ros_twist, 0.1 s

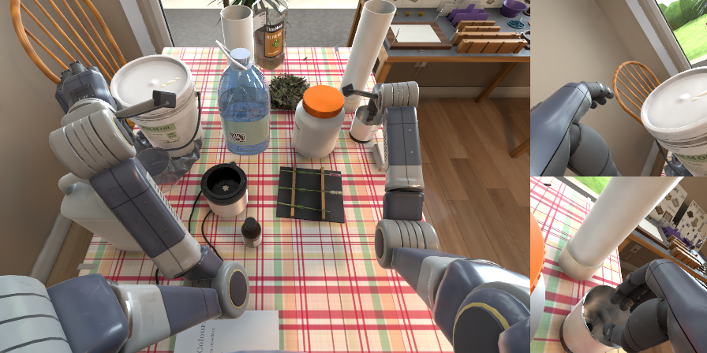R 682 -319 110, 19 -7 -98, 92 -34 20, 24, tips 15 27 125, 21 66 126, 3 66 126, -12 66 121, -27 69 109. L 489 299 308, 49 25 -83, -68 -49 -55, 96, tips 15 23 117, 21 -117 118, 4 -117 119, -12 -118 115, -28 -114 95. Base. Head 0 57. Camera 103 -1 658, 54 0 -84, 0 -100 0

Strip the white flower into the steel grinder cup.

right_twist: {linear: {x: -0.145, y: 0.065, z: 0.009}, angular: {x: 0.09, y: 0.16, z: 0.15}}
right_gripper: {position: 0.024}
right_thumb: {thumb_x: 0.000, thumb_y: 0.000, thumb_z: 0.000}
right_index: {index_x: 0.000, index_y: 0.000, index_z: 0.000}
right_middle: {middle_x: 0.000, middle_y: 0.000, middle_z: 0.000}
right_ring: {ring_x: 0.000, ring_y: 0.000, ring_z: 0.000}
right_little: {little_x: 0.000, little_y: 0.000, little_z: 0.000}
left_twist: {linear: {x: 0.000, y: 0.000, z: 0.000}, angular: {x: 0.00, y: 0.00, z: 0.00}}
left_gripper: {position: 0.096}
left_thumb: {thumb_x: 0.000, thumb_y: 0.000, thumb_z: 0.000}
left_index: {index_x: 0.000, index_y: 0.000, index_z: 0.000}
left_middle: {middle_x: 0.000, middle_y: 0.000, middle_z: 0.000}
left_ring: {ring_x: 0.000, ring_y: 0.000, ring_z: 0.000}
left_little: {little_x: 0.000, little_y: 0.000, little_z: 0.000}
cmd_vel: {linear: {x: 0.000, y: 0.000}, angular: {z: 0.00}}
head: {pan: 0.00, tilt: 0.00}
